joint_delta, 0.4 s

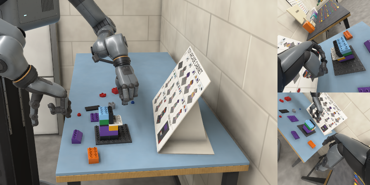R joints 6 110 -34 130 114 -21 -36, 418 -328 193, 0 0 -100, 64 76 0, 52, tips 17 0 124, 28 93 125, 6 44 75, -13 40 67. L joints 22 36 -57 114 18 -59 30, 481 3 114, 3 0 -100, -76 65 -2, 4, tips 17 -31 107, 25 -56 109, 6 -45 63, -14 -43 56. Torso joints 794. Base. Camera 954 -977 617, -36 85 -39, 92 40 2

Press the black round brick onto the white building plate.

R500501500501500501501501t500499500i500500500m500500500r500500500 L639455442377720594274496t502494498i500507496m500500500r500500500 B500500500
